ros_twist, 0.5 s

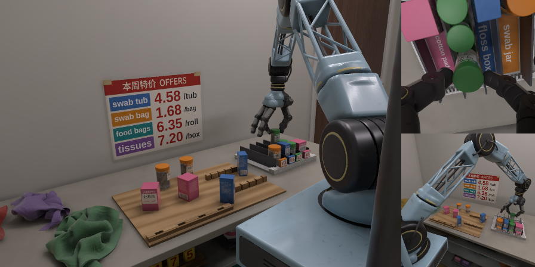R 655 -490 137, 1 3 -100, 33 94 3, 37, tips 0 -31 176, 30 95 176, 0 29 178, -30 95 176. Camera -156 552 499, 76 -58 -28, -61 -79 -4

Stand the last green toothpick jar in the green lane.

twist: {linear: {x: -0.005, y: 0.001, z: -0.080}, angular: {x: 0.00, y: 0.00, z: 0.00}}
gripper: {position: 0.022}
thumb: {thumb_x: 0.000, thumb_y: 0.000, thumb_z: 0.000}
index: {index_x: 0.000, index_y: 0.000, index_z: 0.000}
middle: {middle_x: 0.000, middle_y: 0.000, middle_z: 0.000}
ring: {ring_x: 0.000, ring_y: 0.000, ring_z: 0.000}
